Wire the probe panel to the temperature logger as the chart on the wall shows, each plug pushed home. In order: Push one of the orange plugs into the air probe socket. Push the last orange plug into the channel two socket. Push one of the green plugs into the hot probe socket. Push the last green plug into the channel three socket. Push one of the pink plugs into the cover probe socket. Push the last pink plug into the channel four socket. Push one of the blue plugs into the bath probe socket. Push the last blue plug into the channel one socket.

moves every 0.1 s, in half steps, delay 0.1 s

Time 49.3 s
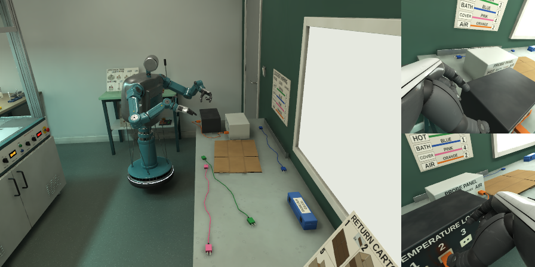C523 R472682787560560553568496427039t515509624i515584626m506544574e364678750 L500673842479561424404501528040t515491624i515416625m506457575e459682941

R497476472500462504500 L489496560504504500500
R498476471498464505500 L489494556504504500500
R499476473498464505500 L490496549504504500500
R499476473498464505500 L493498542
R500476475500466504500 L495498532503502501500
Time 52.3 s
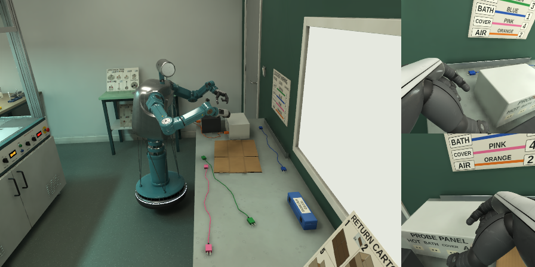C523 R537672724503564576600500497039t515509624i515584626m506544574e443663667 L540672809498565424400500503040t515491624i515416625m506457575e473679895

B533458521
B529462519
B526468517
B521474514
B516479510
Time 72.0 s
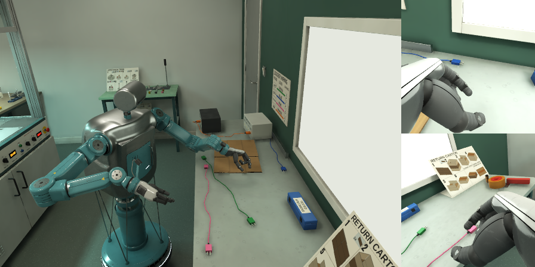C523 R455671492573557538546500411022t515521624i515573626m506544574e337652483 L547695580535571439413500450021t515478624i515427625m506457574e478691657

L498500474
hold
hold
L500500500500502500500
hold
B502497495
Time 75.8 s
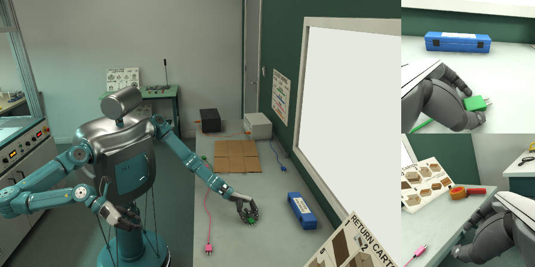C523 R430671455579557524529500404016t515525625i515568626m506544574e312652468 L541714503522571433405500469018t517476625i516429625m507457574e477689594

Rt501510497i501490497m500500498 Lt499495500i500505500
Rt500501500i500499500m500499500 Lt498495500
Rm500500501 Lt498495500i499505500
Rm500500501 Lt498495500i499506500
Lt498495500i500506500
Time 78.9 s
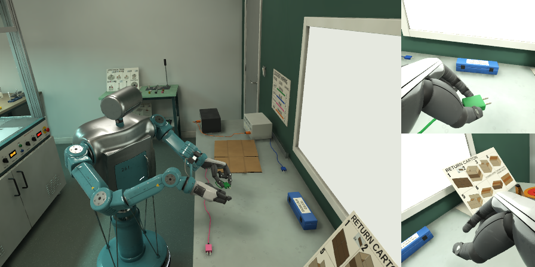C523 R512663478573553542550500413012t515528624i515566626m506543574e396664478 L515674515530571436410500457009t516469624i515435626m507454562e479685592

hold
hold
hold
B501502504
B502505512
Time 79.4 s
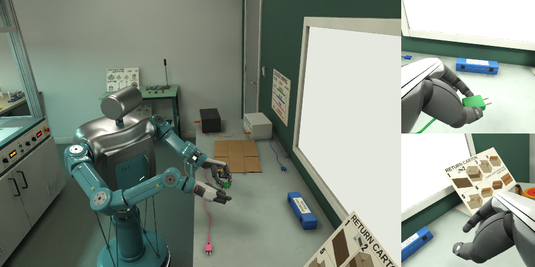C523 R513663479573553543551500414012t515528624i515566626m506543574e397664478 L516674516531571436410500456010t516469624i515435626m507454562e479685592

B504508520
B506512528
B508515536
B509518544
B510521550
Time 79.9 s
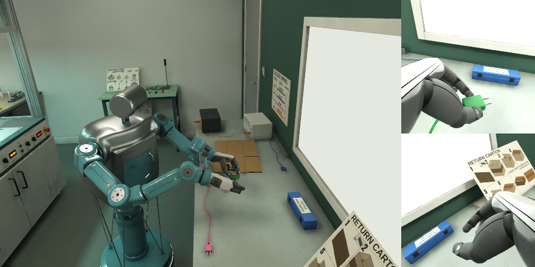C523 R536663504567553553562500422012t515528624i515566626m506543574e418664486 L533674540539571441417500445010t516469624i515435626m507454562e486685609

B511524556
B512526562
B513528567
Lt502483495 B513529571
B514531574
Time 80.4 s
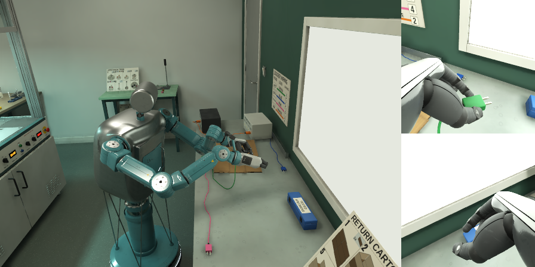C523 R566663551553553566578500437012t515528624i515566626m506543574e457664509 L555674586551571451431500427009t516469624i515435626m507454562e493685645

B515532577
B515533579
B515534581
B515534581
B515533580
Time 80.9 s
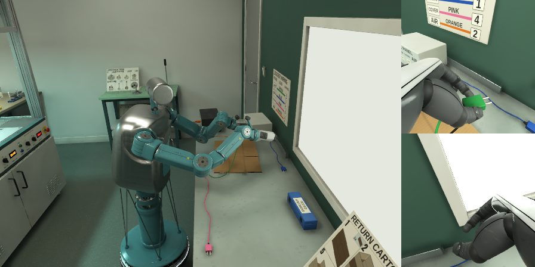C523 R588663631528553580594500467012t515528624i515566626m506543574e497664550 L567674660565571471459500409009t516469624i515435626m507454562e490685691

B515533578
B514532575
B513530572
B513528568
B513526564
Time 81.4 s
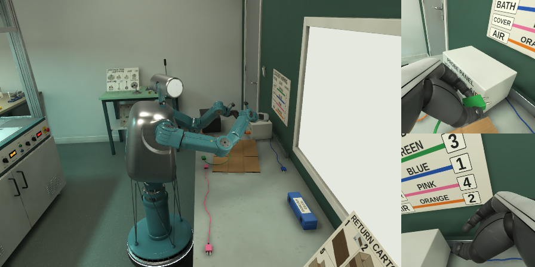C523 R587663694507553584600500492012t515528624i515566626m506543574e521664598 L558674717570571488484500401010t517469624i515435626m507454562e474685730

Lt502480493i503520493 B512524558
Lt502483495i502517495 B510522552
B509519546
B508516539
B506513531
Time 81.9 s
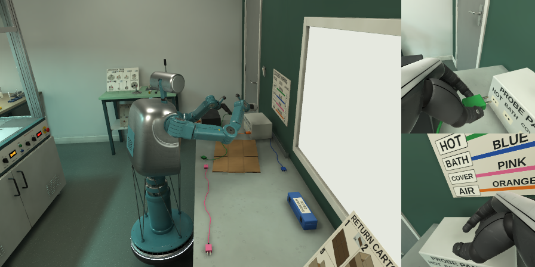C523 R575663740490553584599500512012t515528624i515566626m506543574e529664633 L543674757571571502503500400009t517469625i515435626m507454562e458685754

Lt501484495 B505509522
B503506514
Lt500484495 B501502507
hold
hold
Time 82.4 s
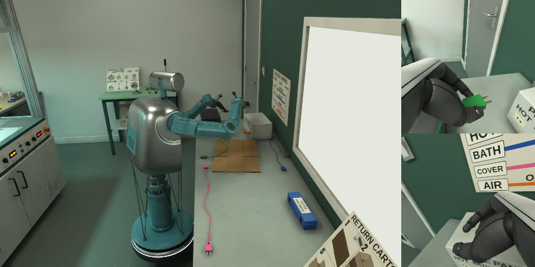C523 R571663751486553584599500516012t515528624i515566626m506543574e530664642 L537674766570571506508500400009t517469624i515435626m507454562e453685759

hold
hold
hold
hold
R512512501 L521504500
R526526502 L543508500
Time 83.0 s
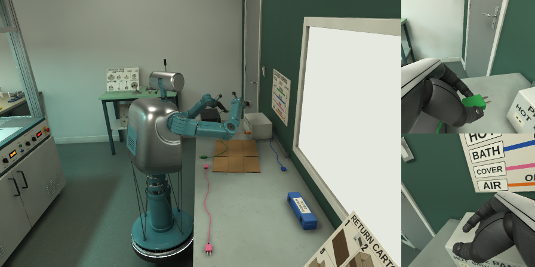C523 R571663751486553584599500516012t515528624i515566626m506543574e530664642 L538674766570571506508500400009t517469624i515435626m507454562e453685759

R543542504 L568512500503502501500
R550550505 L584516500t501480494i504520493
R553552506 L589528500503500501500t501477492i504524491
R552550504 L577542500503502501500t501474490i505527489
R542540502 L532566501504502500500t502471488i505530487e500508491
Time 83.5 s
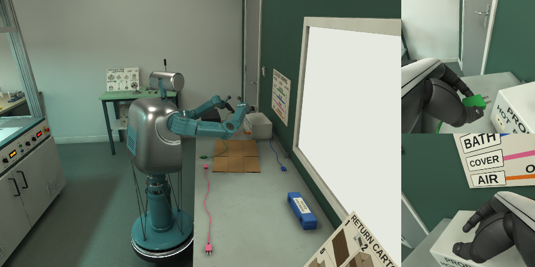C523 R583675752486553584599500517012t515528624i515566626m506543574e528664648 L558679766569572506508502400009t517469625i515435626m507454562e463678751

R530528502500500500500 L489584501504502500500t502468486i505532485
R517514502 L479590502504502500500t504466485i503534484
R505504502 L495582503503502501500t504473489i503528488
L517560502t503480493i502521492m500500499
L527534504t502484495i502516495
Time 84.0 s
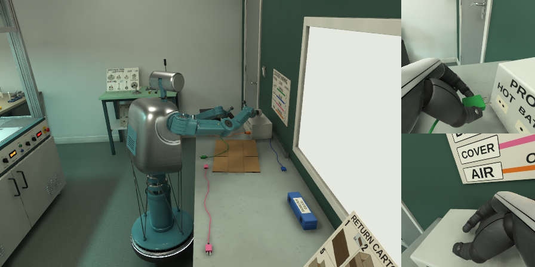C523 R589680753485553584599500517012t515528624i515566626m506543574e526662651 L558700767569572508506505400009t516469624i516435625m507454562e458686750

L520514503t502482494i503518494m499500500
Lt502478492i504521492m500500501
R500500500 Lt502480493i503520493
Lt501484495i502517495
R500502500 L502500499
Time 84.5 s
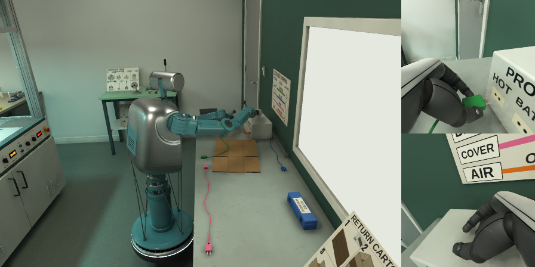C523 R589680753486553584599500517012t515528624i515566626m506543574e526662651 L562703767569572508506505400009t517469624i515435625m507455562e459685749

R500508500 L510500502497498499500
R500516500 L520500503495496496500
R500520500 L520502503496496497500e516480496
R500522500 L512502501e511482503
R498522501 L508498502e507484505
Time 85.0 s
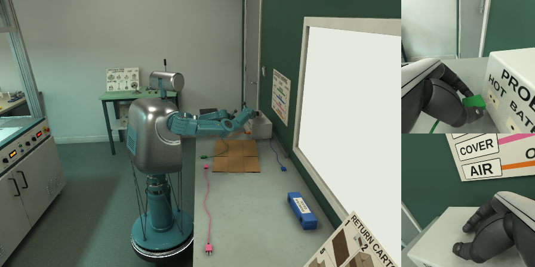C523 R589683753486553584599500517012t516528624i516566626m506543574e526664652 L565703768570571507508502400009t517469624i515435626m507455562e462682748

R498526501 L508500502e506488503
Rt498500500i499501500 L510500502e506488503
L509502500e506490503
Rt496500500i498501500 Le504494503
hold
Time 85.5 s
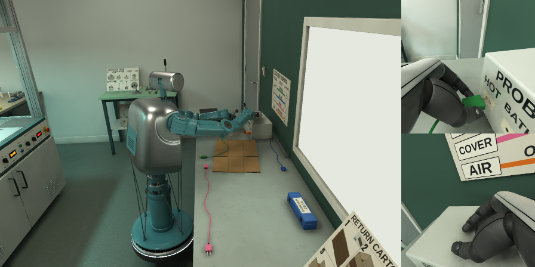C523 R589683753486552585599499517012t518528624i516566625m506543574e526664652 L567703768570571508508503400009t516469624i515435626m507455562e464679748

Rt495499500i497501500 Lt502481494i503521493
Lt502484495i503517494
Rt494499500 L504502503
Ri498502500 L507504501
L512504501t502482494i503518494e507488501
L514502501t502479493i503522493e510482502
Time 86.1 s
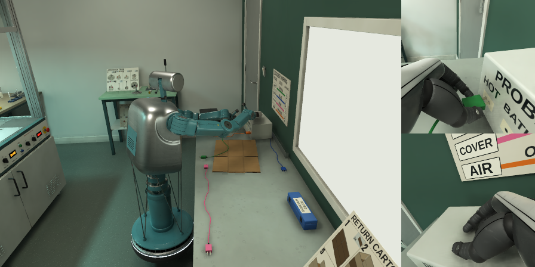C523 R589683753486551585599499517012t516528624i515566625m506543574e526665652 L567703768570571508508503400009t516469624i515435625m507454562e464678748

Ri498501500 L517502502t502475491i504525491e512480496
Rt494498499 L522502502t503472489i505528489e515476490
L526502502t505469487i506531486e518472486
Rt494497500 L526502502t507467485i507534484e518476486
Rt496498500i499500500 L523502501t505467485e513480491
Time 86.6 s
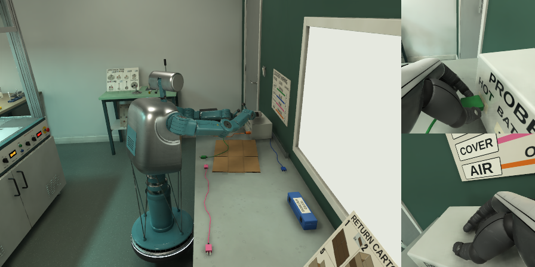C523 R588683753486551585599499517012t516528624i515567625m506543574e525664652 L570703768569572508509502400008t514468624i515435625m507454562e467673747

Rt499504499i501495499m500500499 Le509484495
Rt500509498i502490498m500500497 L512502501t505467485
Rt500512497i502486496 L503502501e497498511
Rt499511498m500500497 L495504498e490504519
R500522500t499505499i500494499m500500497 L492504498e491506516
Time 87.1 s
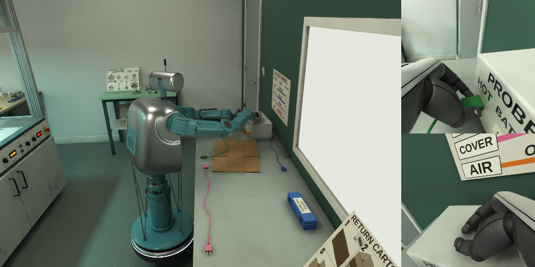C523 R589684753486552584599499517000t518538622i517556622m506543571e526664652 L570703768570571508509502400008t515468624i515435625m507454562e467672750

Rt497499501i499501501m500500497
Rt497495501i499504502m500500497
Rt497493502i498506502m500500497 L500502500
Rt497492502i498507502 L503502501
Rt497492502i498508502 L504502500
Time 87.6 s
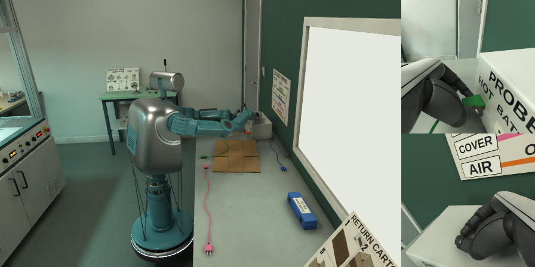C523 R589684753486552584599499517000t519536622i517556623m506544567e525664652 L570703768570571508508503400008t516468624i515435625m507454562e467672750

Rm500500501 Lt501466485
Rt497494501i499508502m500500503 Lt500472489i505528489
Ri498508502 L503502501t499480493i504521493m500500499
Rm500500503 Lt499481493i503520493
Rt496495501m500500503 Lt499477491i503524491
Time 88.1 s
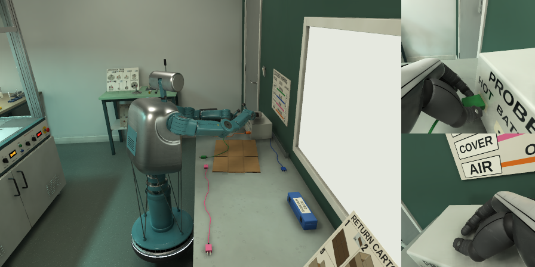C523 R589684753486552584599499517002t519533623i517557622m506543570e525664652 L570703768570571508508503400009t515468624i515435625m507454562e467672750

R500520500i498508503 Lt500479492i503522492m500500501
R499504498496498500500t496494501i498509503m500500502 L500502500t500491498i502509498
R498484496496494500500t496492501i498512503m500500502 L498500501t501500500i501500500m500500501
R488470477498488501500t498491501i499513502m500500502 Lt500501500i501499500m500500499
R469464451498482501500m500500502 L497500499t500502500i500498500m500500499
R452484428497476499500t500496500i500504500e526528400 L493490499t500502500i500498500
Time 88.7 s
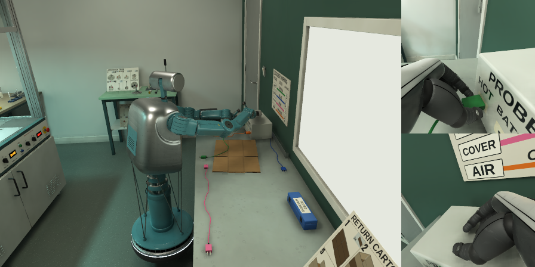C523 R586680750481553582597500523017t515524624i515570626m507543573e529666644 L570703768570571507508502400012t516471624i516433626m507454562e466672750

R443504419499474498500e519532390 L484478500t500505500i500496500m500500501
R439516415497472499500 L473464501499502498500t500508500i500494500m500501505
R440516414497472499500 L464456501499504498500i500496500m499500507
R440516414497472499500 L454452507498510496500i500499500m499502509
R439516415497472499500 L442450515498514496500m500501507
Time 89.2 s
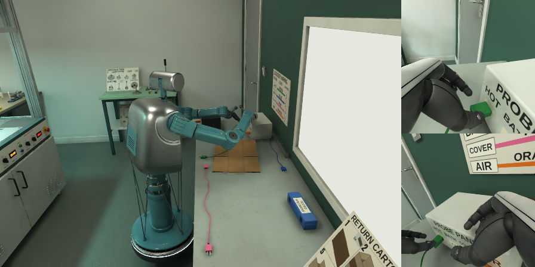C523 R571681728464556575590499544021t515522624i515572625m507543574e531673617 L563695768571570506506502400022t515478624i515427626m506455567e460674760

R439516415497472499500 L433452522497518495500m500501505e435508578
R439516415498472501500 L430460526497522495500e424504579
R440516414498472501500 L429464529497526495500m500500502e417502574
R440514414499472498500 L427464530496526493500e412500565
R439516415497472499500 L424468527496522493500e409496560
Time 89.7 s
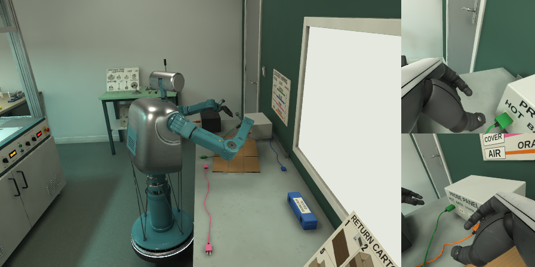C523 R555685704448558563577499564021t515522624i515572625m507543574e525676594 L545683774574566490487500401022t515479624i515427626m506457574e439676780

R440516417497472499500 L422474524497520495500
R440516417498472501500 L421480522497518495500
R439516415498472501500 L420484520497518495500
R439516415497472499500 L417486519498516496500
R440516417497472499500 L417486519498516496500
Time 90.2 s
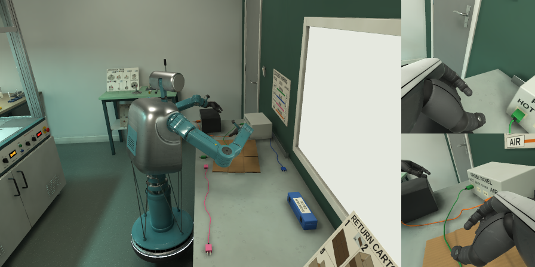C523 R538689681436559548559499580021t515522624i515572625m507543574e517673576 L524676779575562476470499405022t515479624i515427626m506457574e413673791

R440516417497472499500 L419486518498516496500e389456525
R440516417497472499500 L421486517498514496500e388440519
R442514417498472501500 L427486516498514496500e396436508
R446514424498474501500 L435488514498512496500
R456512439497480499500 L449492511498510496500
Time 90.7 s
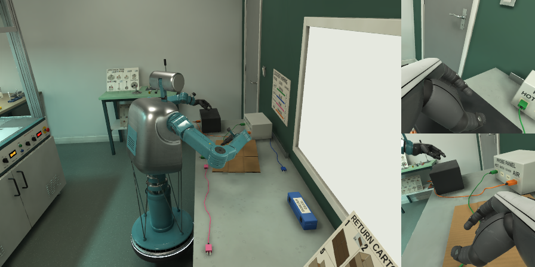C523 R522693659427561531539500592021t515522624i515572625m507543574e508663561 L503672783573559466458500409022t515479624i515427626m506457574e385658795

R467508454500484500500 L464494508499508498500
R481504474500490500500 L480496504
L492500502500502500500
hold
hold
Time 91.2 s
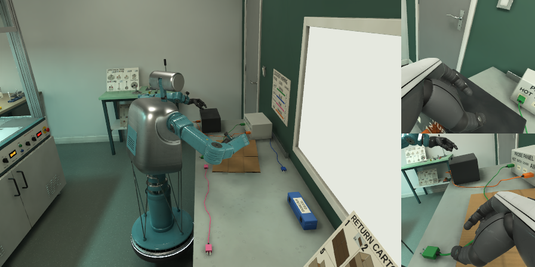C523 R516695650425562524530500595021t515522624i515572625m507543574e506657558 L496671784572557462453500412022t515479624i515427626m506457574e378651794

R484510504
R469520510500498500500
R456530515
R446536518500496500500
R436540520e496514502
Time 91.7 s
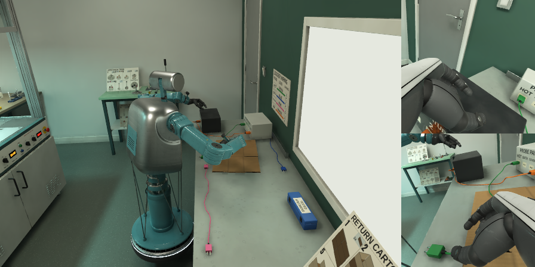C523 R509700653424562523529500596021t515522624i515572625m507543574e505659558 L496671784572557462453500412022t515479624i515427626m506457574e378651794

R435544523500496500500e496520502
R444546518
R457544514
R471540509
R482530505
